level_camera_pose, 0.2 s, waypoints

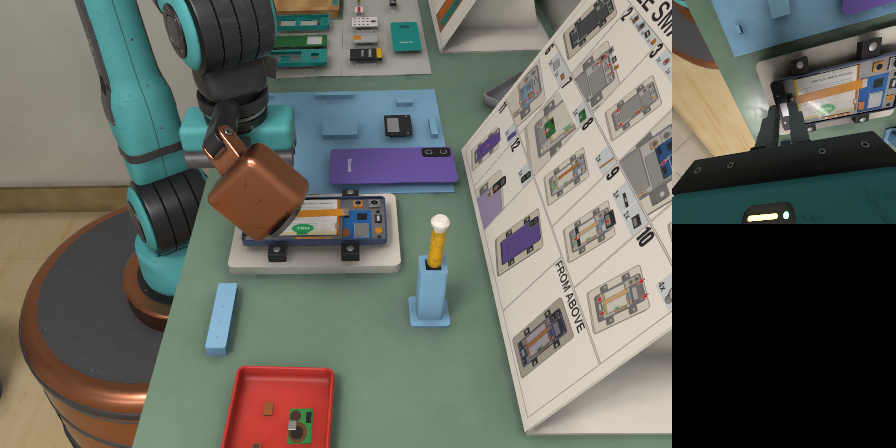R -111 459 554, 0 100 1, 100 0 -2, 15. Camera 1364, -2 66 75, 100 3 0
R472615389500600501600500498015

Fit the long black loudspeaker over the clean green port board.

R472615388500600501600500498013
